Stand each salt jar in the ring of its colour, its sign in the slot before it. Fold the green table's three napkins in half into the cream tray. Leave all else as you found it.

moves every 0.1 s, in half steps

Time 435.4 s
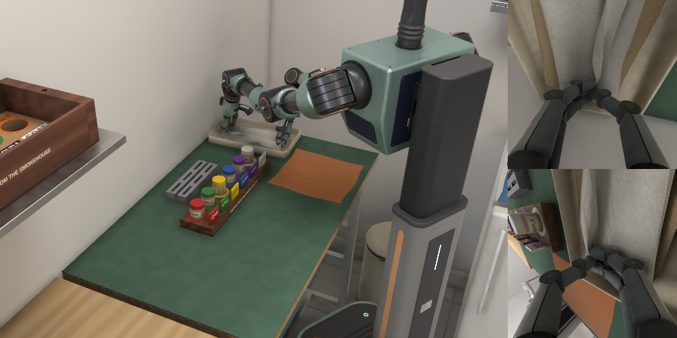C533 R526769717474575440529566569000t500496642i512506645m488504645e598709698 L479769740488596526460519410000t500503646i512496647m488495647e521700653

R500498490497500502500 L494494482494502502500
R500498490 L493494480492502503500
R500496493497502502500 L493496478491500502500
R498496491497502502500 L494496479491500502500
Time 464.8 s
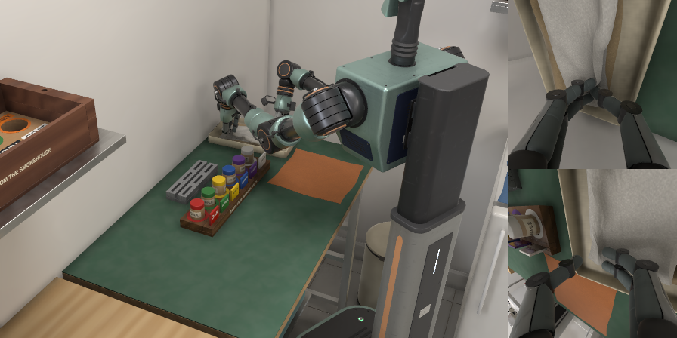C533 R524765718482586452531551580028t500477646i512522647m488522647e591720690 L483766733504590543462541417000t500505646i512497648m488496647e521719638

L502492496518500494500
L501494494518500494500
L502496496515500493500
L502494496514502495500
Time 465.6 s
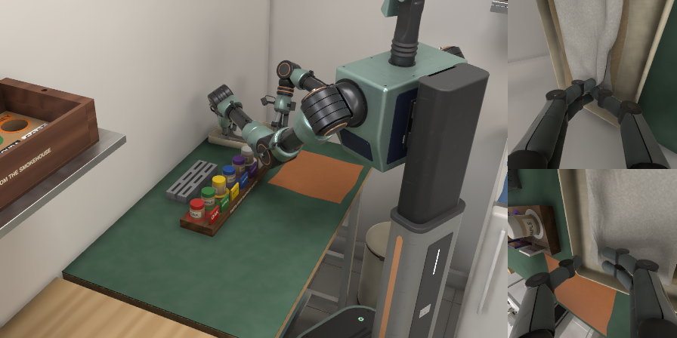C533 R523765718482586452531551580028t500477646i512522647m488522647e591720690 L483765733511580560465559427000t500505646i512497648m488496647e520726631

L502496499
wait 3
L502498499
L501498502
hold
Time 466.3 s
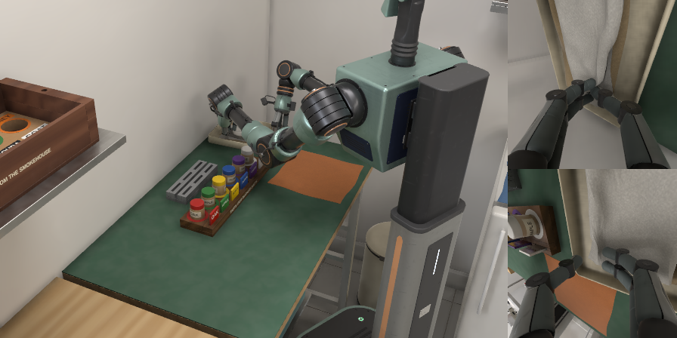C533 R523765718482586452531551580028t500477646i512522647m488522647e591720690 L483765733511580560465559427000t500505646i512497648m488496647e520726632

hold
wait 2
R504498502 L503498500 B499501500
R505498506 L504498505 B498503500
R507498510 L506498508 B497506500
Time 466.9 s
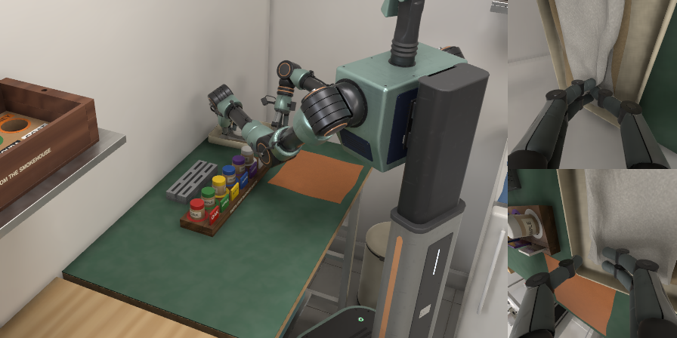C533 R524765718482586452531551580028t500477646i512522647m488522647e591720690 L483765733511580560465559427000t500505646i512497648m488496647e520726632

R507496512 L507496512 B496508499
R508498517 L508498517 B495509499
R509498521 L509496521 B493511499
R511498524 L511498521 B493512500
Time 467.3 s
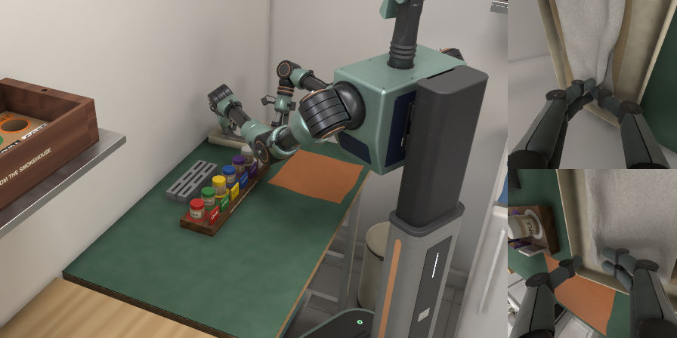C533 R524765718482586452531551580028t500477646i512522647m488522647e590718689 L483765734511580560465559427000t500505646i512497648m488496647e519723631

R512496526 L511496524 B492514499
R512496526 L511496524 B492514499
R512498526 L511498527 B491514499
R512498526500498500500 L512498526 B492514499
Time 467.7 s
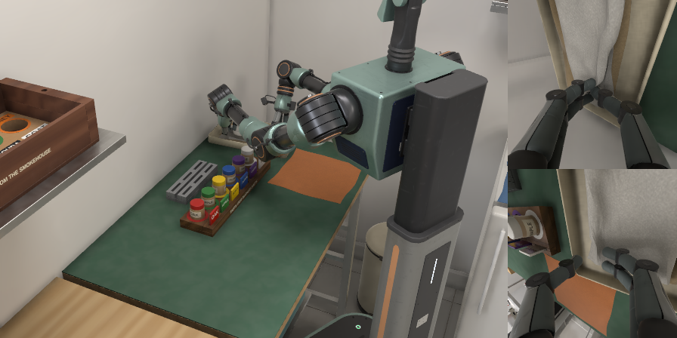C533 R524765718482586452532551580028t500477646i512522647m488522647e589715687 L483765733511580559465559427000t500505646i512497648m488496647e516718629

R512498526 L511496524 B492513499
R511496524 L511496521500498500500 B493512499
R509498518 L509498518 B494511500
R511498517 L511498517 B495510499
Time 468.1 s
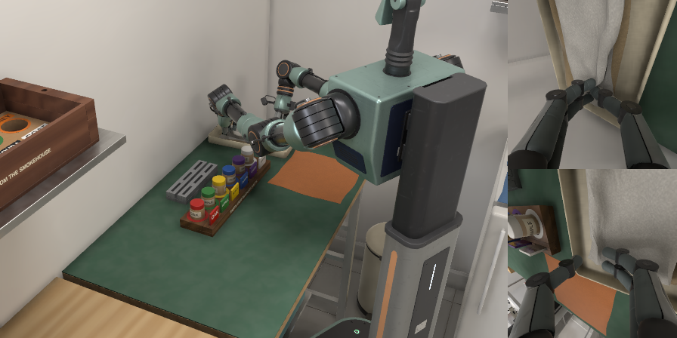C533 R523765718482586452531551580028t500477646i512522647m488522647e587711686 L483765733511580559465559427000t500505646i512497648m488496647e513713627

R508498514 L507496512 B496508499
R506498508 L505496506 B497505499
R505496504 L505498504 B498503500
hold
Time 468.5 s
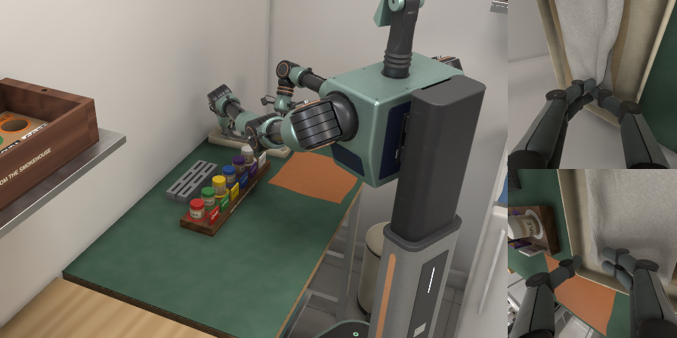C533 R523765718482586452531551580028t500477646i512522647m488522647e586708686 L483765733511580559465559427000t500505646i512497648m488496647e512710627

hold
L502496496
hold
hold
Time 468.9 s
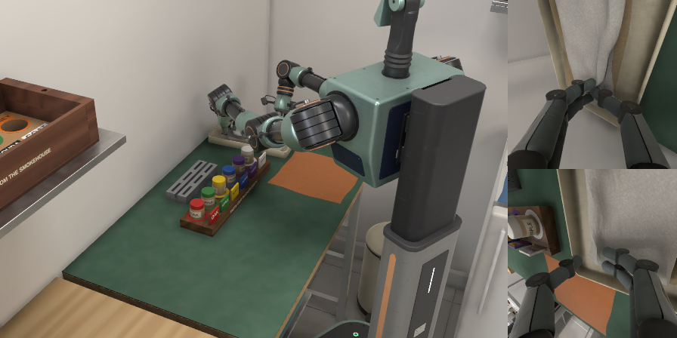C533 R523765718482586452531551580028t500477646i512522647m488522647e586708686 L483765733511580559465559427000t500505646i512497648m488496647e512710627

R502496496502500499500
R502496496506500498500
R502498496508500497500
R502498493510500497500
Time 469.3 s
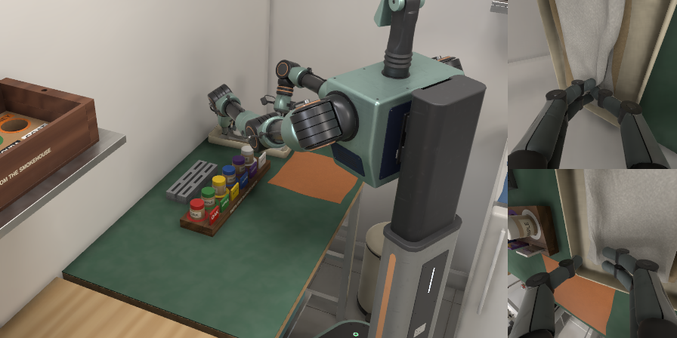C533 R524765718484588455532548582028t500477646i512522647m488522647e586710684 L483765733511580559465559427000t500505646i512497648m488496647e512710627

R502498493512502496500
R501500492514502495500
R501500494515500493500
R501502494515500493500
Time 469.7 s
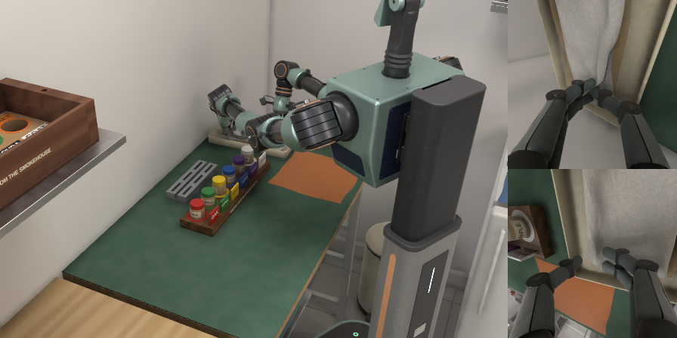C533 R523765718487592464534538586028t500477646i512522647m488522647e586714680 L483765733511580559465559427000t500505646i512497648m488496647e512710627

R501504494514500495500
R502504496514502495500
R501504494514502495500
R501504494512502493500
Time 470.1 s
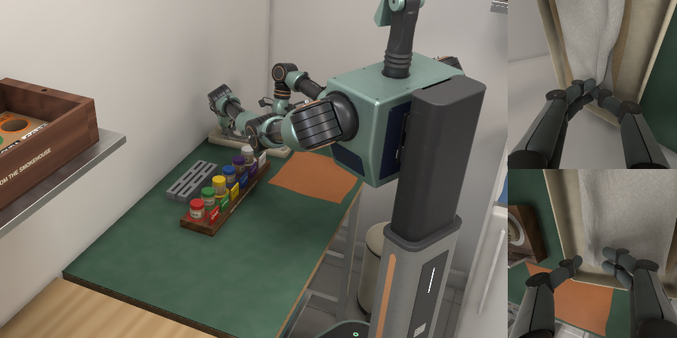C533 R524767717490596473537528589028t500477646i512522647m488522647e585717676 L483765733511580559465559427000t500505646i512497648m488496647e512710627

R502508496511500494500
R502514496510500497500
R502514496510500497500
R500508497
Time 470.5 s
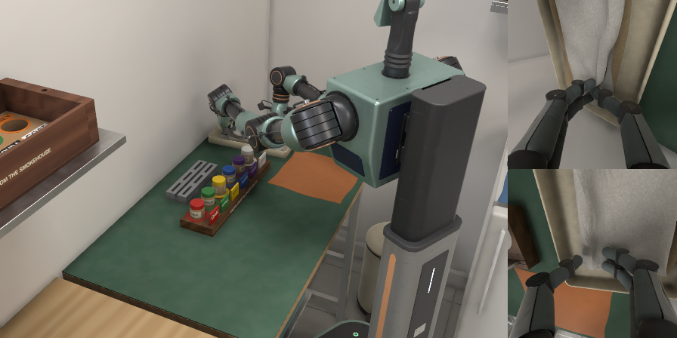C533 R524769717493598479538522590028t500477646i512522647m488522647e584719672 L483765733511580559465559427000t500505646i512497648m488496647e512710627

R500504497503500498500
hold
hold
Rt500505500i500496500m500496500
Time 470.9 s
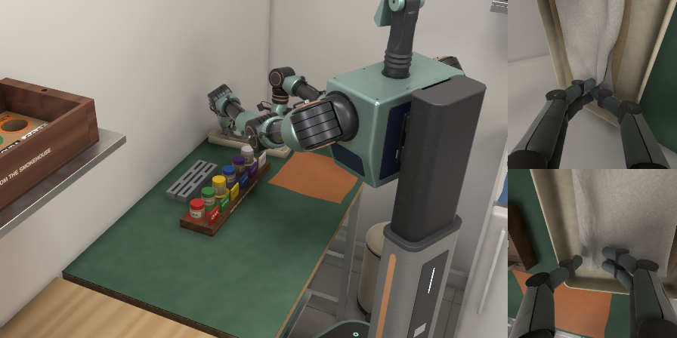C533 R523770717494598481538520590028t500477646i512522647m488521647e583719672 L483765733511580559465559427000t500505646i512497648m488496647e512710627

R503498500i500495500m500495500
R504500502t500505500i500495500m500495500
R505500504t500505500i500495500m500495500
R505500504t500505500i500495500m500495500
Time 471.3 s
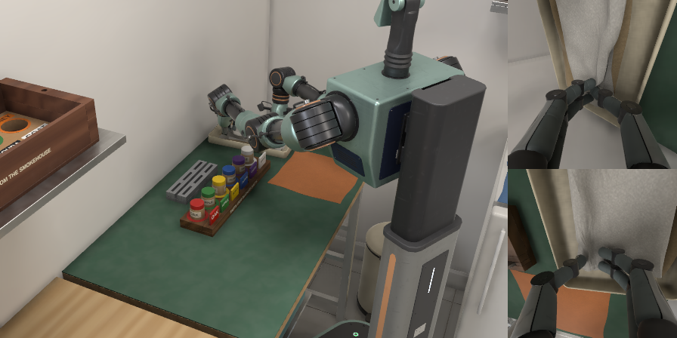C533 R524770718494598481538520590015t500484646i512516647m488515647e584719672 L483765733511580559465559427000t500505646i512497648m488496647e512710627

R505500504t500505500i500495500m500495500
R505500504t500505500i500495500m500495500
R505500504t500505500i500495500m500495500
R502500503t500505500i500495500m500495500
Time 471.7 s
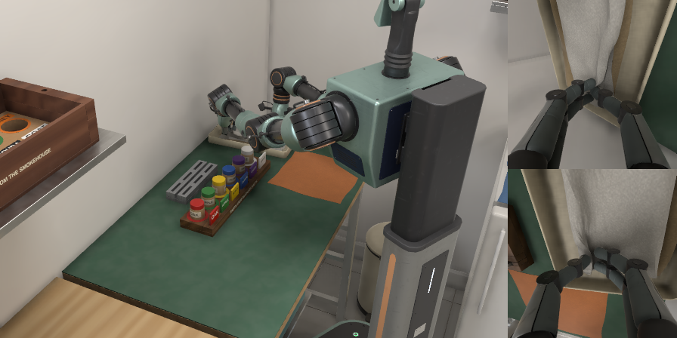C533 R525771719494598481538520590004t500489646i512511646m488510646e584719673 L483765733511580559465559427000t500505646i512497648m488496647e512710627

R502500503t500505500i500495500m500495500
Rt500505500i500495500m500495500
Rt500506500i500495500m500495500
Rt500507499i500495500m500494500
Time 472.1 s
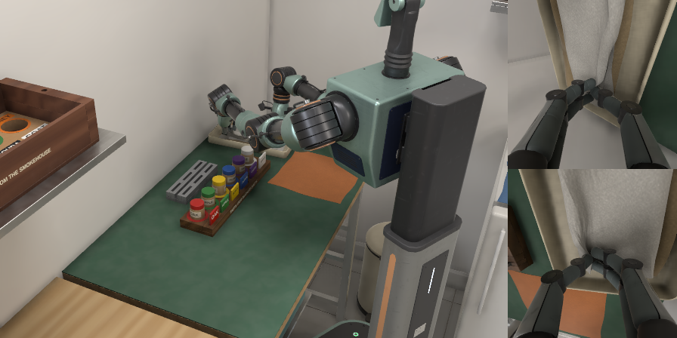C533 R525771719494598481538520590000t500492647i512506647m488506648e584718674 L483765733511580559465559427000t500505646i512497648m488496647e512710627

Rt500502498i500494499m500494499
Rt500512494i500492496m500491496
Rt500521489i500486493m500486492
Rt500527486i500483491m500482490
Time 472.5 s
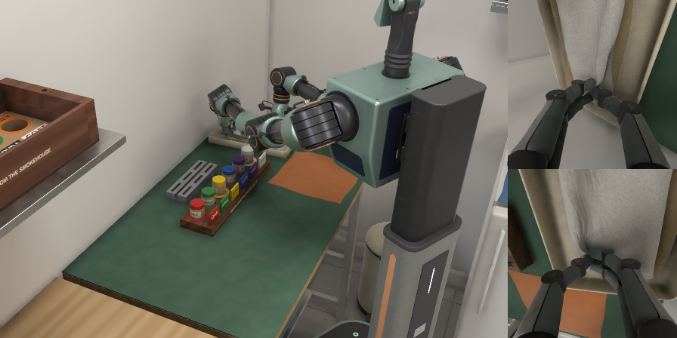C533 R525771719494598480538520590000t500493646i512504647m488505647e584718674 L483765733511580559465559427000t500505646i512497648m488496647e512710627

hold
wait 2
R502496496
R502492496
R501486494
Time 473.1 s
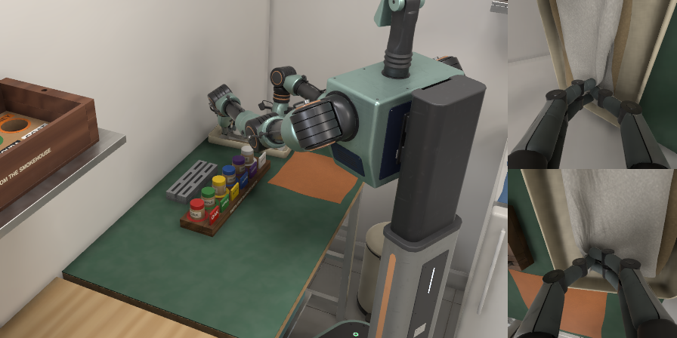C533 R525770719494598481538520590000t500495646i512504647m488505647e584719673 L483765733511580559465559427000t500505646i512497648m488496647e512710627

R501482494
R500480493
R499480496
R499482496
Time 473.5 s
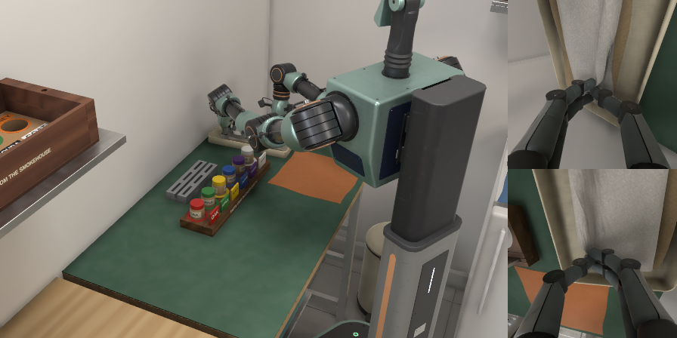C533 R524767719494598481538520590000t500495646i512503647m488505647e584719673 L483765733511580559465559427000t500505646i512497648m488496647e512710627

R499484496
hold
hold
hold
R503492498 L502492496
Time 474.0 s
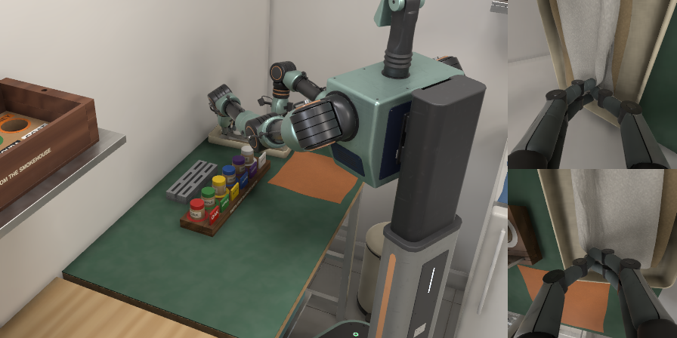C533 R524765718494598481538520590000t500495646i512503647m488505647e583718673 L483765733511580559465559427000t500505646i512497648m488496647e512710627

R503480498e500480503 L502480496e497478502
R500466497e500462503 L503466498e495458504
R500452497e498450504 L503450498e497448502
R502442496e498448504 L502440496e498450501
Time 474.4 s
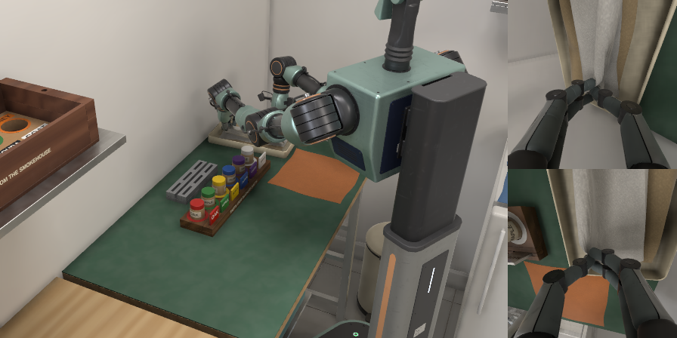C533 R524759718494598481538520590000t500495646i512503647m488505647e583713673 L483759734511580559465559427000t500505646i512497648m488496647e512705627

R503446498e499450506 L502444496e497450502
R502452499e499452506 L502450496e497450502
R502458499e499454506 L502458496e497452502
R502456499e498454504 L502456496e497450502
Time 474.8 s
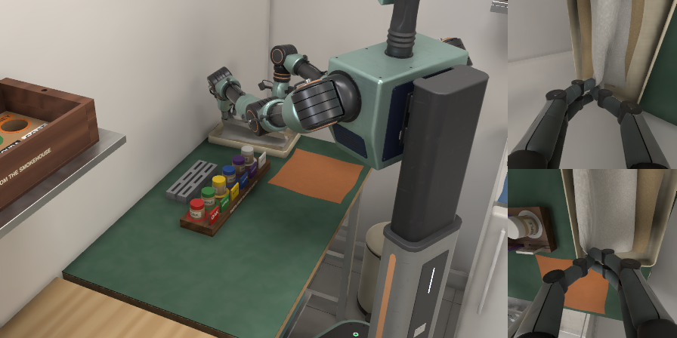C533 R524750718494598481538520590000t500495646i512503647m488505647e583704673 L483750733511580559465559427000t500505646i512497648m488496647e512696627

R502458496e500454503 L502458496e497450502
R500464497e501454504 L502464496e495446504
R500480497e501466504 L502480496e494458505
hold
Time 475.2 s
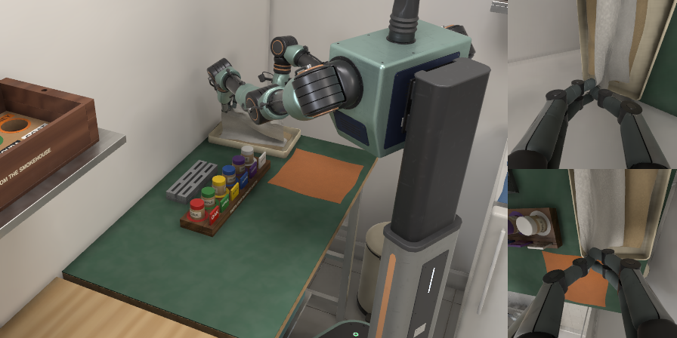C533 R524742718494598481538520590000t500495646i512503647m488505647e583696673 L483742733511580559465559427000t500505646i512497648m488496647e512687627

hold
hold
hold
hold
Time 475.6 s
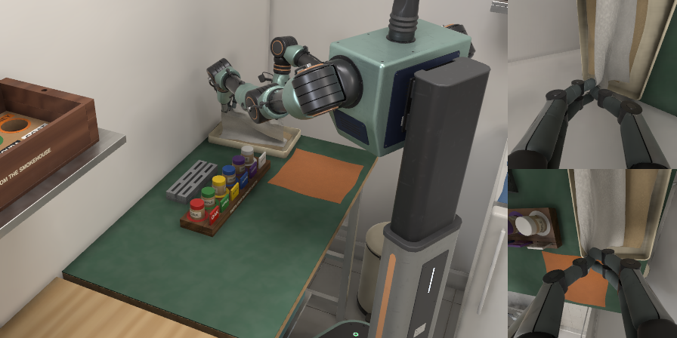C533 R524743718494598481538520590000t500495646i512503647m488505647e583696673 L483743734511580559465559427000t500505646i512497648m488496647e512687627

R503496498
R503494498 L505494496
R503486498e499486506 L503486498e497482502
R502474499e499470506 L502472496e497468502
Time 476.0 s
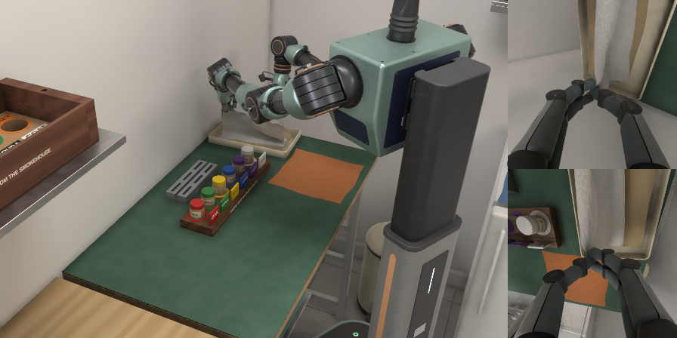C533 R524742718494598481538520590000t500495646i512503647m488505647e583695673 L483742733511580559465559427000t500505646i512497648m488496647e512687627

R500460497e498456504 L502456496e497454502
R502448496e498450504 L504448495e497450502
R502440496e498448504 L504440495e497448502
R503448498e499450506 L502446496e497448502
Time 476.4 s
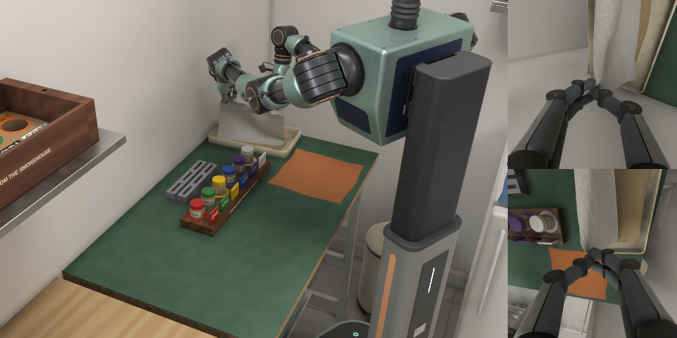C533 R524732718494598481538520590000t500495646i512503647m488505647e583687673 L483732733511580559465559427000t500505646i512497648m488496647e512679627

R502452499e499450506 L502452496e495448504
R502456499e499452506 L503456498e495448504
R502456499e499452506 L502456496e497450502
R500456497e499452506 L502454496e495448504
